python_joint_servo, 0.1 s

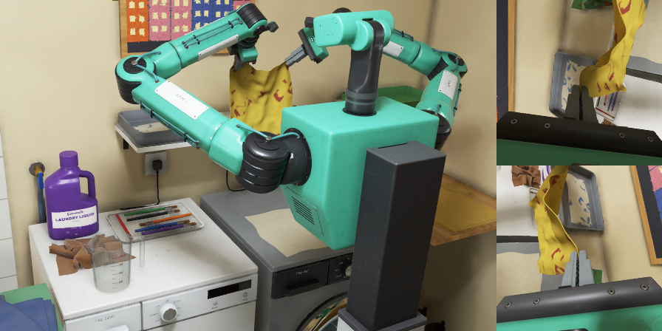R joints 112 52 -79 112 95 -65 -35, 589 -143 589, 55 51 -66, 76 0 64, 2. L joints 109 29 -72 107 76 -92 -16, 591 44 589, 64 -17 -75, -76 1 -65, 2. Torso joints 782. Base. Camera -997 898 991, 80 -46 -38, -48 -88 5
right.servo_j([1.955, 0.914, -1.380, 1.959, 1.666, -1.134, -0.616])
right.gripper.move(0.002)
left.servo_j([1.906, 0.499, -1.262, 1.871, 1.334, -1.609, -0.283])
left.gripper.move(0.002)
torso.move(0.782)
base.move(0.000, 0.000, 0.000)

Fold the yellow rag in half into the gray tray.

right.servo_j([1.955, 0.913, -1.380, 1.958, 1.667, -1.135, -0.616])
right.gripper.move(0.000)
left.servo_j([1.906, 0.498, -1.262, 1.871, 1.335, -1.609, -0.284])
left.gripper.move(0.000)
